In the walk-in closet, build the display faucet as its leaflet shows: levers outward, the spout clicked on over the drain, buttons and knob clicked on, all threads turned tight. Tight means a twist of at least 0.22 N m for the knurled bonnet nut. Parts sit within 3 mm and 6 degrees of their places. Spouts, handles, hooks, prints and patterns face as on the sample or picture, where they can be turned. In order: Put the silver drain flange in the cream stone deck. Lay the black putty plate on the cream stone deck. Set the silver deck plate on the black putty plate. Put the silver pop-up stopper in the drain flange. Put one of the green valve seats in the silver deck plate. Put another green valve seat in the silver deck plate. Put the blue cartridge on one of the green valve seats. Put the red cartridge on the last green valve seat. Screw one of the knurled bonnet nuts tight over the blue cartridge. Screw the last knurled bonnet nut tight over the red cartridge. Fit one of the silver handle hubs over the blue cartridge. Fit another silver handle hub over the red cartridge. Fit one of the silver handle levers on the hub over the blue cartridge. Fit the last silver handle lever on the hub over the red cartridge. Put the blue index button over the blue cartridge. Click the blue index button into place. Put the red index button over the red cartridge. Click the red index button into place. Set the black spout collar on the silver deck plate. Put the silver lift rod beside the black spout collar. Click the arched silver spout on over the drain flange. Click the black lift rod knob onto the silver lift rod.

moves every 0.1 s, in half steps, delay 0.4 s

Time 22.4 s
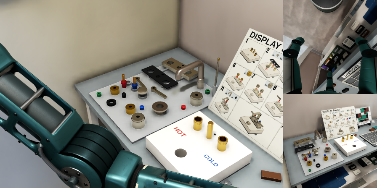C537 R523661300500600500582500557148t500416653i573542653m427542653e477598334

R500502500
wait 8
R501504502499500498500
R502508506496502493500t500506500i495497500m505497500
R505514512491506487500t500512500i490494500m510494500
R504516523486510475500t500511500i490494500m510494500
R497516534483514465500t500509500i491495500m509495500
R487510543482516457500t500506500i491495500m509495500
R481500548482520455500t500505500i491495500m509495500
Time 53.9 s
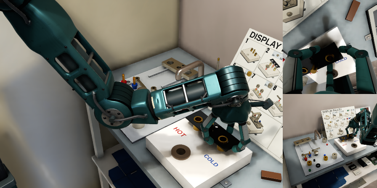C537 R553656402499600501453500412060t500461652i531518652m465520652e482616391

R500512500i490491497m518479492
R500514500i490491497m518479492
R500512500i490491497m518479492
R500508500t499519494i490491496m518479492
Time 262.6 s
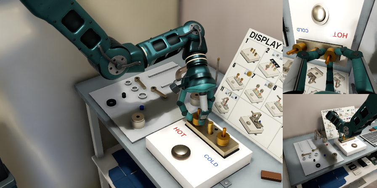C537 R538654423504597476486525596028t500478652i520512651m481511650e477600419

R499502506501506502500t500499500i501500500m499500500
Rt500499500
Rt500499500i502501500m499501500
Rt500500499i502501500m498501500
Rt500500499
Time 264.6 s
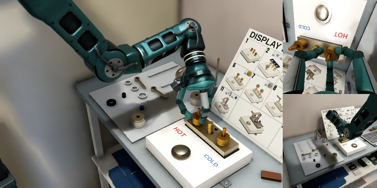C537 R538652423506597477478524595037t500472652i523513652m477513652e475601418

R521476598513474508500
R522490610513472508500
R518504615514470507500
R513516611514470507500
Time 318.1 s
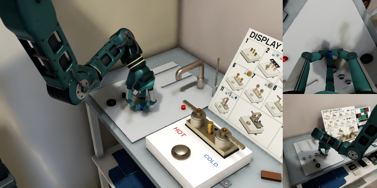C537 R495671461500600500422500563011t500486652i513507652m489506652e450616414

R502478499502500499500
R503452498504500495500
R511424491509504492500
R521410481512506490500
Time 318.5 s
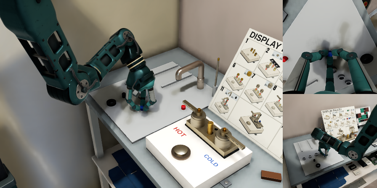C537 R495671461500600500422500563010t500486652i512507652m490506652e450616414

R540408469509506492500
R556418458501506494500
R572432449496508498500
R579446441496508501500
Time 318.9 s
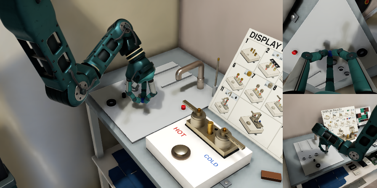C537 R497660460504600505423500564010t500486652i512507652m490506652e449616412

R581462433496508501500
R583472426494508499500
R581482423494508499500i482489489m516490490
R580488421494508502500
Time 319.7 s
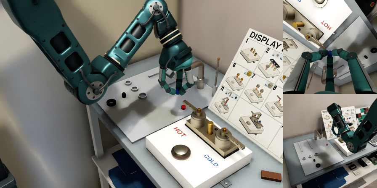C537 R525638436507600503430503572010t500486652i512507652m490506652e462614412

R564508411497506507500i482488489
R556510418498506504500i482488489
R541516438i482488489
R525522462499502498500i483488488
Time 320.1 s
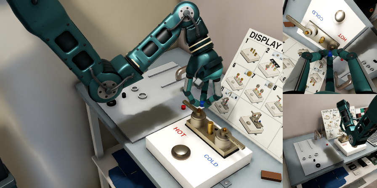C537 R541637418501600499434502575010t500486652i512507652m490506652e472611410

R511518483i483488488
R502508496i483488488
Ri483488489
Ri483488489
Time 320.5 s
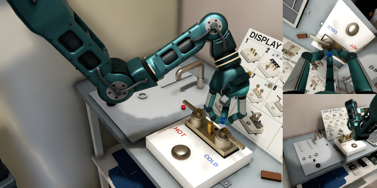C537 R551639403498600498436500577010t500486652i512507652m490506652e481608405

Ri483488489
Ri483488489m516490490
Ri483488489m516490490
Ri483488489m516490490
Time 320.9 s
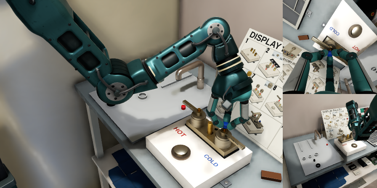C537 R552640402499600498437501577010t500486652i512507652m490506652e481608404

Ri483488489m516490490
R500504500i483488489m516490490
R500508500i483488489m516490490
R499510498t500515492i483488489m516490490
R500510500i483488489m516490490
R500512500i483488489m516490490
R500512500i483488489m516490490
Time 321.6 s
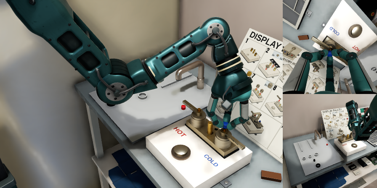C537 R552641402499600498437501577010t500486652i512507652m490506652e481608404

R500512500i483488489m516490490
R500512500i483488489m516490490
Ri483488489m516490490
Ri483488489m516490490
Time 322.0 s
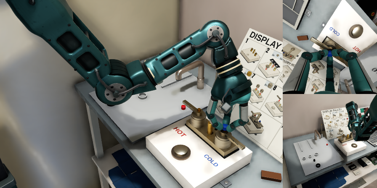C537 R552643402499600498437501577010t500486652i512507652m490506652e480608404

Ri483488489m516490490
Ri483488489m516489490
Rt500511494i487491492m512492493
Rt500504498i495497498m504497498
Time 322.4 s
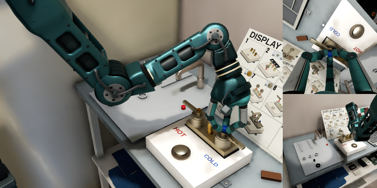C537 R552644402499600498437501577010t500486652i512507652m490506652e480608403

Rt500499500i501500500m499500500
Rt500499500
Rt500498500i501501500m499501500
Rt500498500i502501500m498501500
Rt500496500i504502500m496502500
hold
Rt500498500m496502500
hold
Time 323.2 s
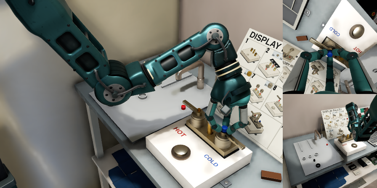C537 R551644402499600498437501577015t500483652i514508652m488507652e480608403

Rm498501500
R502500499t500499500
R501496497
R501488497
R501484497
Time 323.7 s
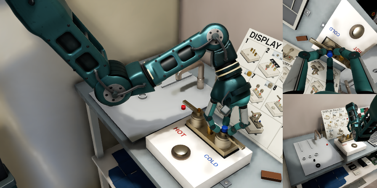C537 R551644402499600498437501577023t500480652i518510652m483510652e480609403

R502486499
R500492500
R500496500
hold
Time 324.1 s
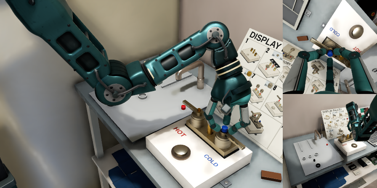C537 R552642401499600498437501577024t500479652i518510652m482510652e480608403

R500502500
Rt500502500i498499500m502499500
Rt500504500i496498500m504498500
hold
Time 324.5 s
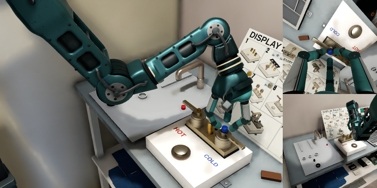C537 R552640401499600498437501577024t500479652i518510652m482510652e481608403

Rt500504500i496497500m504498500
Rt500504500i496497500m504498500
Rt500504500i496497500m504498500
Rt500504500i495497500m504498500
Rt500504501i495497500m504497500
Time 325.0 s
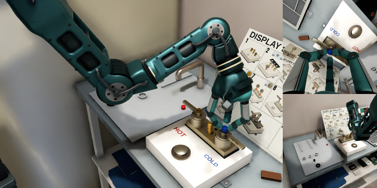C537 R552640401499600498437501577017t500483652i514508652m486508652e481608403

Rt500504501i495497500m504497500
Rt500505500i495497500m505497500
Rt500506500m505497500
Rt500506497i492495495m508496496
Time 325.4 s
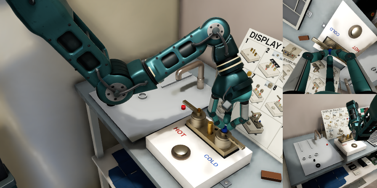C537 R552640401499600498437501577007t500488652i509505653m490506653e481608404

Rt500506497i492496496m507496496
Ri493496496
Rt500506498
Ri493496496
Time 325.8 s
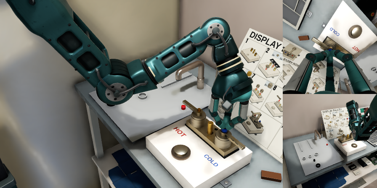C537 R552640401499600498437501577000t500492654i507504654m493504654e481608404

R500506500
R500510500
R500512500t500505497
R500518500
R500522500i494496496
R500526500
R500530500
R502534499
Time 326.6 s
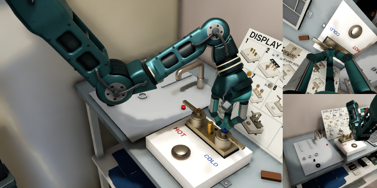C537 R552640401500600498437501577000t500492653i506504653m493504653e481608403

R502536499t500504498
R502542499
R507506500500500500500
hold
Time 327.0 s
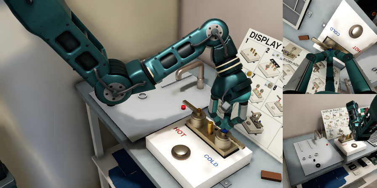C537 R552641401500600498437502577000t500493653i507504653m493504653e481608403

R510508501
hold
R500508500500500500500m506497497
hold
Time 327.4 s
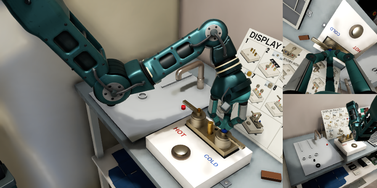C537 R551641401501600498437502577000t500492653i507504653m493504653e481608403

Ri495497498
R502498506t500501498i498499498m503498497
R497486514t500493499i505503500m495503499
R492480536t500486500i512507500m488507500
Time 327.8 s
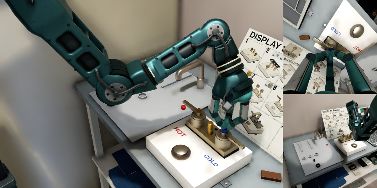C537 R552641401501600498437502577000t500492653i506504652m493504653e481608403

R486482562t500486500i513508500m488507500
R479490585t500491500
R474496598t500497500i505503500
R468504602501500502500i501501500
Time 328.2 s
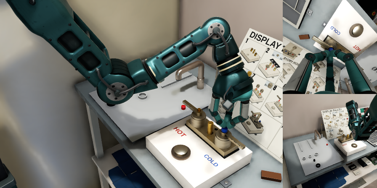C537 R552640402500600498437501577001t500490652i507504652m492504652e481608404

R468508602
R466514598t500501500
R464522595i499499500
R462534592503502501500m501500500
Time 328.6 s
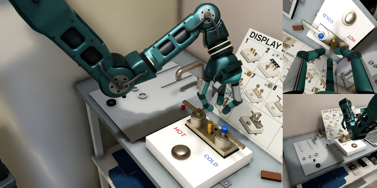C537 R548637418501600498437502577028t500477652i520511652m481511652e481607411

R463544589
R465558578
R469572566
R475586550
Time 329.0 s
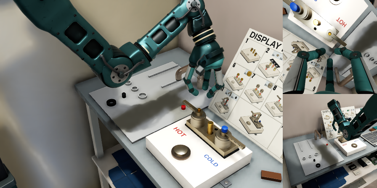C537 R541639438500600498437501577028t500478652i520511652m481511652e478606419

R484590534
R490580518503500501500
R495562508
R499538503
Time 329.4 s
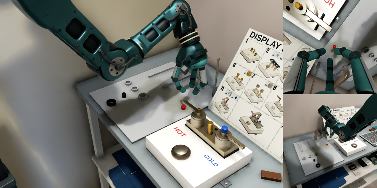C537 R534650454500600499437501578027t500478652i519511652m481511652e475605426

hold
hold
hold
hold
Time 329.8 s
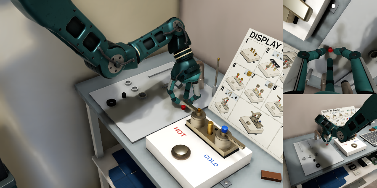C537 R532666459499600500437500578027t500478652i519511652m481511652e474605427

R499512498
R499520498
R500522500
R501518502501500497500
R501512502
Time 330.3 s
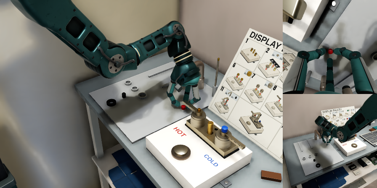C537 R532667459499600500437500578027t500478652i519511652m481511652e474605428

hold
hold
Rt500503500i498499500m502499500
Rt500505500i496498500m504498500
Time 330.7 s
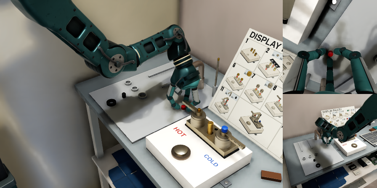C537 R532671459500600500437500578027t500478652i519511652m481511652e474605428

Rt500505500
Rt500505500i496498500m504498500
Rt500505500i496498500m504498500
Rt500505500i496498500m504498500
Rt500505500i496498500m504498500
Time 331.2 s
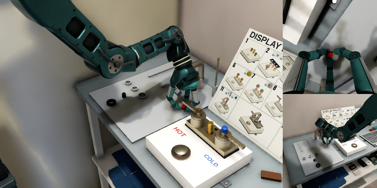C537 R532671459500600500437500578023t500480652i517510652m483510652e473605427

R500504500t500503499i496497498m504497498
Rt500508495i488493493m512493493
Rt500513492i482490488m518490488
Rt500514492i481489488m519489488
